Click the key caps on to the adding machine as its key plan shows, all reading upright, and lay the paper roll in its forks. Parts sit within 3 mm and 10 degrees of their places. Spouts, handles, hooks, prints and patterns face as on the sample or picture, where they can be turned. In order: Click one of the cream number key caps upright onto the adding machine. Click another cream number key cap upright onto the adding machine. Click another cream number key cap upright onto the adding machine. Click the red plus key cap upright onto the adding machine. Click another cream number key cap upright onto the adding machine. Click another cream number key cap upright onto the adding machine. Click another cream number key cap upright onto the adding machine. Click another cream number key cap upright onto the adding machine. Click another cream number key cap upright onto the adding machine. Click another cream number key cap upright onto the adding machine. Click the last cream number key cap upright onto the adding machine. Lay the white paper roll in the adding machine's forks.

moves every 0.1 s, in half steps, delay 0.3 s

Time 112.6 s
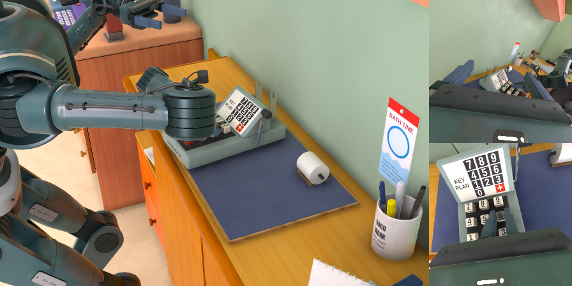C533 R494671531558575530546500411018e486609447 L471619586587507452452492412110e368665626

R500496500500500498504
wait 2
R500492500
R500474500
R507456495500502500500
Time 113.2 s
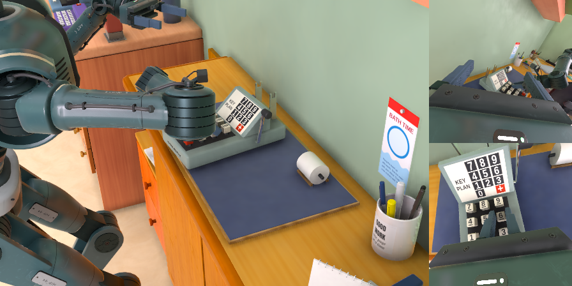C533 R494670531559575530546500411022e486609447 L471619586587507452452492412110e368665626

R521444488
R541440478502502498540e485464462
R559442470503504496540e482466451
R573450462503504495540e478480446
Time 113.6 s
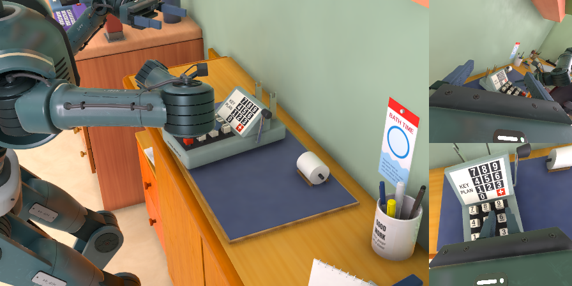C533 R495665530559575530545500411022e485606445 L471619586587507452452492412110e368665626

R585460456503504495540e477490446
R591472454503504496539e478496450
R589486453501504496500e482504459
R589502453501504494500e486514469
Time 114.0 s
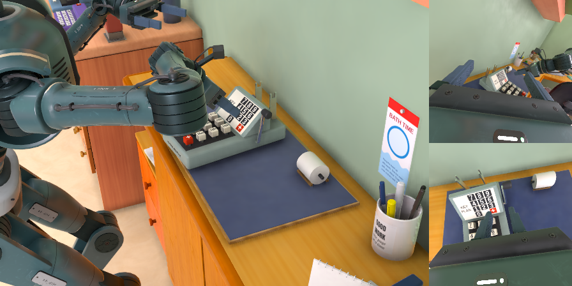C533 R507653524562573530543500410040e482599435 L471619586587507452452492412110e368665626

R589518453503504495500e489518475
R587530455503504495500e493520484
R580540458501504494500e498522491
R569548463501504494500
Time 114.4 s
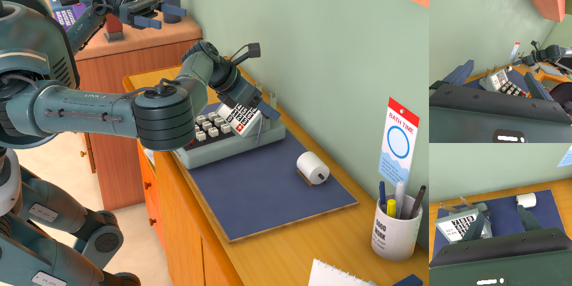C533 R525649515565571529541500409071e478600426 L471619586587507452452492412110e368665626

R553552472503504495500
R537554479
R523552488501502496500
R511540494
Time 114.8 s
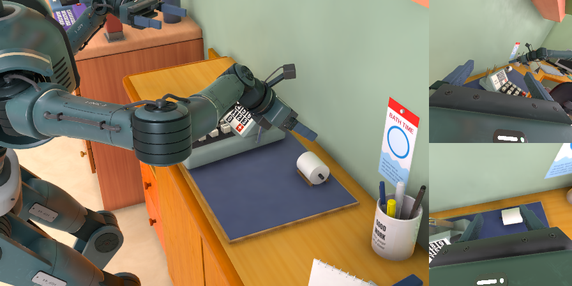C533 R545657505569567528538500407079e477605423 L471619586587507452452492412110e368664626

R502522498
hold
R500502502
hold
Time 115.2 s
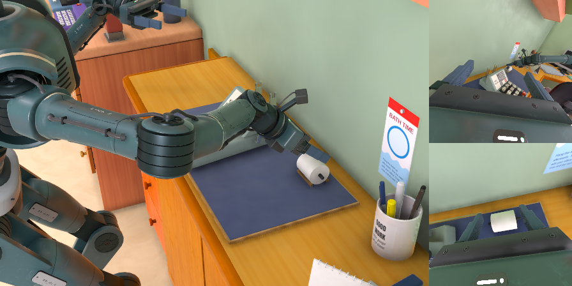C533 R551669502571565527536500407079e477611424 L471619586587507452452492412110e368665626

hold
hold
R498514498
R498526498
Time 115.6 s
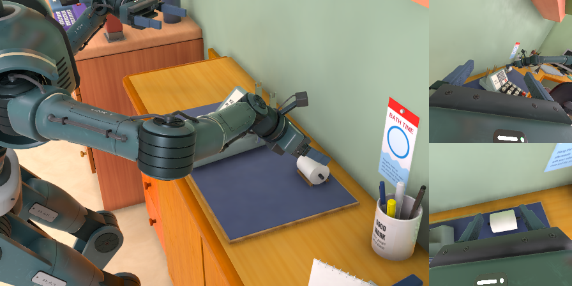C533 R551669502571565527536500407079e478612424 L471619586587507452452492412110e368665626

R500526500
R500520500e503502505
R500512500
hold
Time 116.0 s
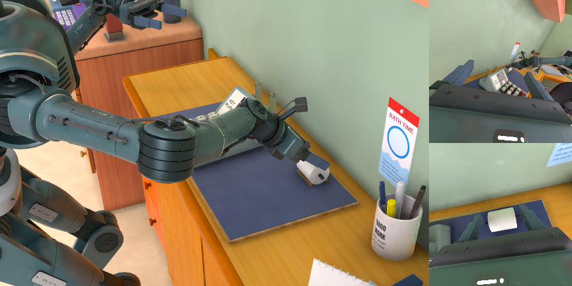C533 R551673501571565527536500407079e478613424 L471619586587507452452492412110e368665626

hold
R500500500500500500494
hold
R500500500500500500494
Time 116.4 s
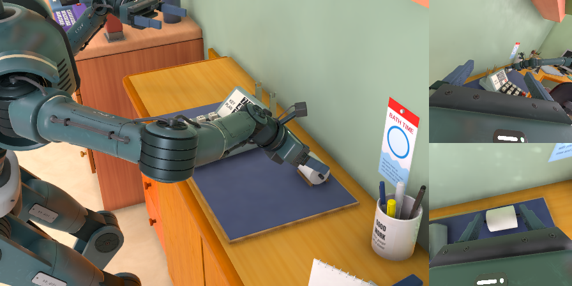C533 R551675501571565527536500407079e478614425 L471619586587507452452492412110e368665627

hold
R500500500500500500494
hold
R500500500500500500494
